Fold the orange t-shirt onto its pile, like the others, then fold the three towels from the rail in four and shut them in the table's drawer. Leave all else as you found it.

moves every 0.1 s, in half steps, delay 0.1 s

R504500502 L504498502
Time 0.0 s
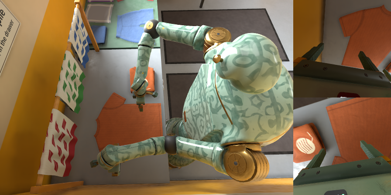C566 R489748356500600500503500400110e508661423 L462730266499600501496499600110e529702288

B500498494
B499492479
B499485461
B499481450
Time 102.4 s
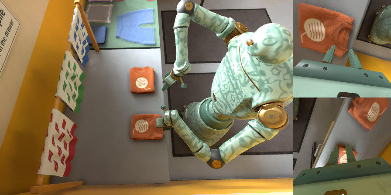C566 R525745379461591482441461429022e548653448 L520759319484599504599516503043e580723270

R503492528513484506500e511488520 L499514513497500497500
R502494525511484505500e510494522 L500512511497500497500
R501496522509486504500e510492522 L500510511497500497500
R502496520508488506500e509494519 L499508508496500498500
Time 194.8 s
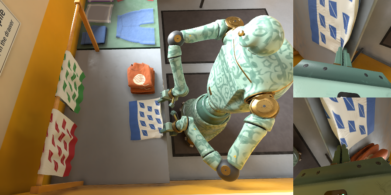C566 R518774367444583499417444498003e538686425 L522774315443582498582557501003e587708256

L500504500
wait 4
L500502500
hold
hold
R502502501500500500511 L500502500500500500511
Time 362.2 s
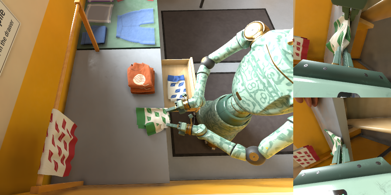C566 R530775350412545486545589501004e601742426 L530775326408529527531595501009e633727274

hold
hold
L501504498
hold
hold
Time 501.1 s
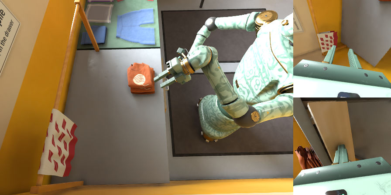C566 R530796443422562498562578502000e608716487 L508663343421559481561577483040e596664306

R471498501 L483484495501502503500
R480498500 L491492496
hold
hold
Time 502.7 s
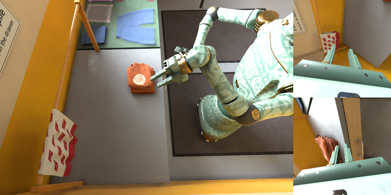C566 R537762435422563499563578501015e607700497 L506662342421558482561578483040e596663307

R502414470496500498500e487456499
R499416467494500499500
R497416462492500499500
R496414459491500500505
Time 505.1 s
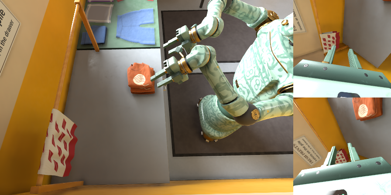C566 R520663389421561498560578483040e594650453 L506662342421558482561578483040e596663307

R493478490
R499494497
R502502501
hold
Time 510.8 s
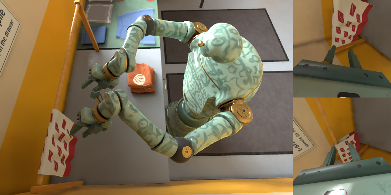C566 R432661332423561481562578498040e492649409 L430662284427558464563578498040e526663271

B518501507
B517501506
B515501504
L530492476501500503500 B514501505
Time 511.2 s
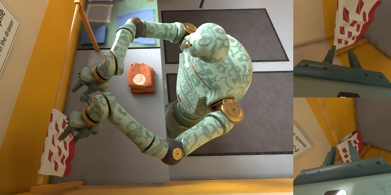C566 R422662330424562479563577498040e485648403 L422663282428559462564577498040e522664265

B514502506
B515502506
B515500505
B513500504
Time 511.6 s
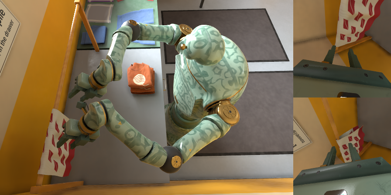C566 R420661322424561478562578500040e479647398 L420662274428558461563578499040e519664260

B511500504
B510500504
B510500504
B509501503
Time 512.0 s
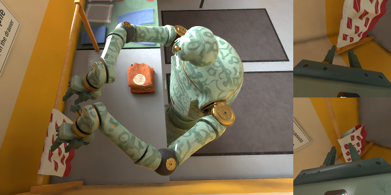C566 R418660319424561477562578500040e475647395 L418661271429558460563578500040e516664258

B508501503
B506500503
B505500502
B504500501
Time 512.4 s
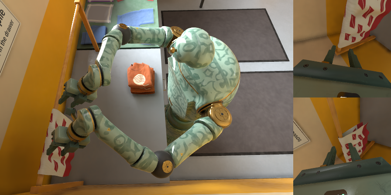C566 R415661316424561477562578501040e472647394 L415661269429558460563578501040e514664257

B503500501
B502500501
hold
hold
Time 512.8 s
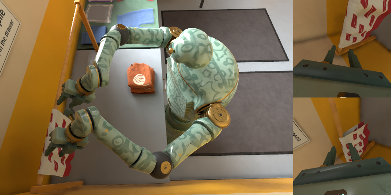C566 R413661316424561477562578501040e470647393 L414662268429558460563578501040e513664256

B500500500
R501504494 L502506495
R492510488 L496510489
R488514484 L493514486
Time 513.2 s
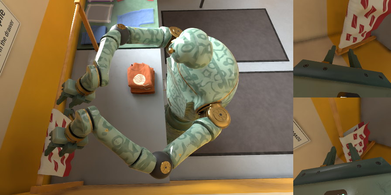C566 R412662315424561477562578501040e470648392 L413662267429558460563578501040e513664256

R488514482 L492516483
R486516481 L490518483
R482518481 L486520483
R479518482 L484520482
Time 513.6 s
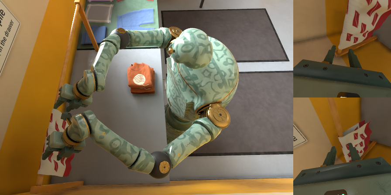C566 R409664312424561477562578501040e471651388 L410665264429558460563578501040e512666257

R479520482 L486520483
R480520485 L485520485
R480520487 L485520485
R480520491 L489520486
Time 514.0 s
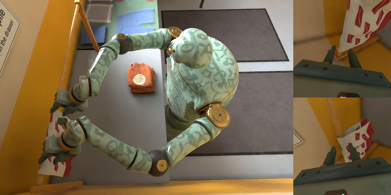C566 R403668309424561477562578501040e472654384 L405669261429558460563577501040e510667259

R484518493 L490518489
R485514494 L491516490
R490512493 L494512493
R498508495 L500508496
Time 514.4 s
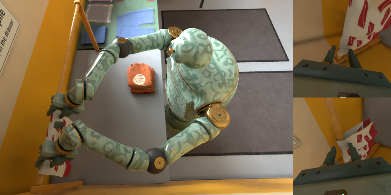C566 R399672308424561477562578501040e472657381 L402672259429558460563578501040e509668261

R501504498
hold
R504500500
hold
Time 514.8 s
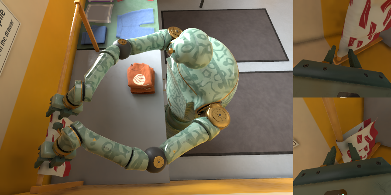C566 R398673308424561477562578501040e472657381 L401673259429558460563578501040e509668261

hold
R505500498 L510502498
R508498497
hold
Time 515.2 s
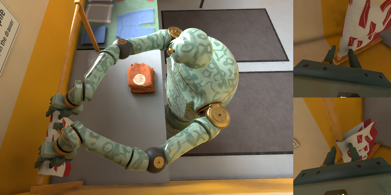C566 R398672308424561477562578501040e472657381 L401673259429558460563578501040e509668261

hold
hold
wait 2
R505502498501500498497 L509502500500500500497
R503504499499498497500 L506504501
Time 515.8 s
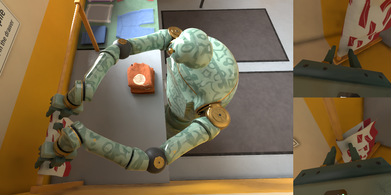C566 R399672308424561477563578501036e472657381 L401673259429558459563578501038e509668261

R501504498499498497497 L503506499502500501497
L503506499
R503502497
hold
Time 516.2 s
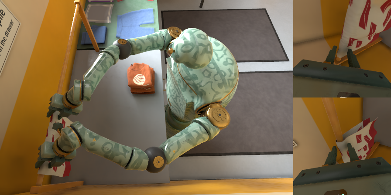C566 R398673307425562476564577501033e472657381 L401673259429558460563578501035e509668261

R503500499500500500497 L507502499500500500497
hold
R505502498500500500497 L507502499500500500497
hold
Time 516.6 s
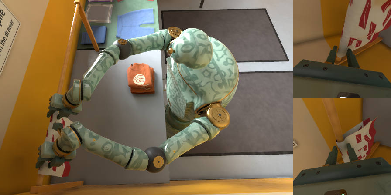C566 R398673307425562476564577501028e472657381 L401673259429558460563578501029e509668261

R504500500500500500497 L509502500500500500497
R503500499
R503500497500500500497 L507504499502500501497
hold
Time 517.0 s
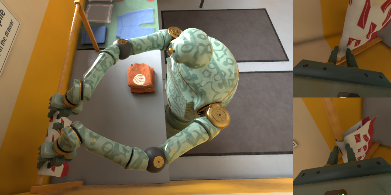C566 R398673307426562476564577501022e472657381 L401673259429558460563578501023e509668261

R503500499499500502497 L507504499500500500497
hold
hold
hold
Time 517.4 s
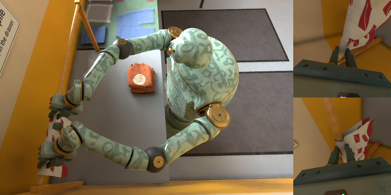C566 R398673307425562475564577501021e472657381 L401673259429558459563578501021e509668261

L507506499500500500497
hold
hold
hold
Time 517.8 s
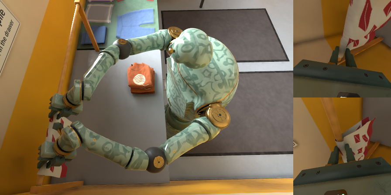C566 R398673307425562475564577501021e472657381 L401673259429557459562578501021e509668261

hold
hold
hold
hold
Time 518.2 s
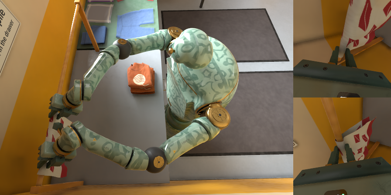C566 R398673307425562475564577501021e472657381 L401673259429557459562578501021e509668261

hold
hold
hold
R503498499501502503500 L509504500503502499500
R504498500
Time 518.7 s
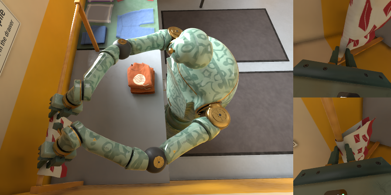C566 R398673307425562475564577501021e472657381 L401673259429557459563578501021e509668261

R505498498501502503500 L510504498
L512502499501500498500
R507496499
L512502499
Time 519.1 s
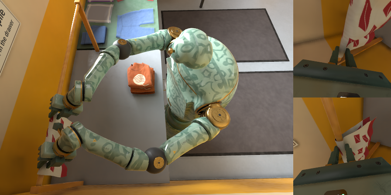C566 R398673307425561477563578501021e472657381 L401673259429558460563578501020e509668261

R507496499500500500497 L513500499
hold
R507496499
R507496499 L512502497
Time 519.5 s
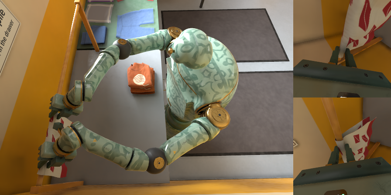C566 R399673307425562477563577501020e472657381 L401672259429558460563578501020e509668260

R507496499 L514500497
R507496499
R507496499 L512502499500500500497
R505498498 L510502498
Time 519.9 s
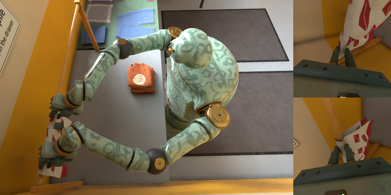C566 R400672307425562477563578501019e472656381 L402672259429558460563578501018e510668260

R505500498502500501497 L508504497501500498497
R505500498 L508502497
R503500497500500500497 L507502499500500500497
R503500497 L507502499
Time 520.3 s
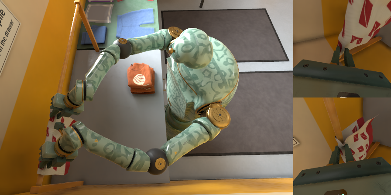C566 R400671307425562477563578501015e473656381 L403671259429558460563577501013e510668259

R505500498499500502497 L507502499502500501497
L509502500
R503502499500500500497 L507502499500500500497
R505500498 L507502499
